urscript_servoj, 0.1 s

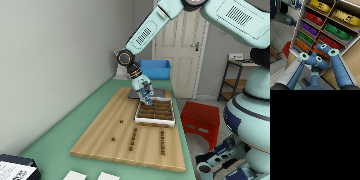R joints -1 44 86 -1 71 2, 434 4 872, -48 -2 -88, 88 -1 -48, 22, tips 0 27 106, 13 6 150, -14 7 150. Torso joints 274. Base. Camera 377 592 1181, 21 -90 -39, -97 -22 -2
servoj([-0.0152, 0.7615, 1.4939, -0.0124, 1.2421, 0.0309])
rq_move(215)
set_thumb([0.000, 0.027, 0.106])
set_index([0.013, 0.006, 0.150])
set_middle([-0.014, 0.007, 0.150])
set_torso([0.274])
set_base([0.000, 0.000, 0.0000])

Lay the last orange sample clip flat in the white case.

servoj([-0.0150, 0.7613, 1.4958, -0.0125, 1.2371, 0.0302])
rq_move(241)
set_thumb([0.000, 0.027, 0.105])
set_index([0.007, 0.005, 0.147])
set_middle([-0.008, 0.006, 0.148])
